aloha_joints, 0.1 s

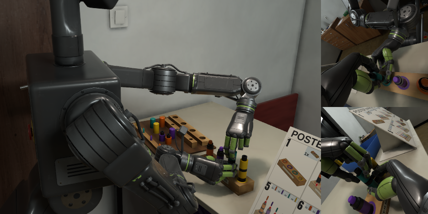R joints 37 -12 -80 64 138 99 -2, 525 84 822, 94 21 -28, 21 -98 0, 17, tips 16 30 125, 24 62 125, 7 61 125, -10 43 56, -22 41 51. L joints 77 11 -75 40 108 -100 -109, 532 87 867, 0 -1 -100, 74 67 -1, 19, tips 16 -30 124, 24 -62 125, 6 -65 125, -10 -41 56, -22 -41 51. Torso joints 391. Base. Camera -63 -747 1405, 35 87 -36, 93 -37 2
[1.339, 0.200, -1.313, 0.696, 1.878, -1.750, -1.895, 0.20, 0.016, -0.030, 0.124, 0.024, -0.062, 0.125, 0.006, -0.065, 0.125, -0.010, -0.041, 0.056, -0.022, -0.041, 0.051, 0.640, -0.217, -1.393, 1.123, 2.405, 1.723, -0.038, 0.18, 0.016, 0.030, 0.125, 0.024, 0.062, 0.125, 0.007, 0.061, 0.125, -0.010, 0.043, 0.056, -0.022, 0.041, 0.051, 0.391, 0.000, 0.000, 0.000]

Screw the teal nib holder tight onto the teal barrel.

[1.324, 0.237, -1.295, 0.756, 1.881, -1.701, -1.790, 0.29, 0.015, -0.025, 0.124, 0.024, -0.069, 0.125, 0.006, -0.071, 0.125, -0.010, -0.041, 0.057, -0.022, -0.040, 0.052, 0.640, -0.218, -1.394, 1.122, 2.405, 1.722, -0.038, 0.02, 0.017, 0.060, 0.113, 0.022, 0.048, 0.120, 0.005, 0.045, 0.117, -0.011, 0.042, 0.056, -0.021, 0.042, 0.052, 0.391, 0.000, 0.000, 0.000]
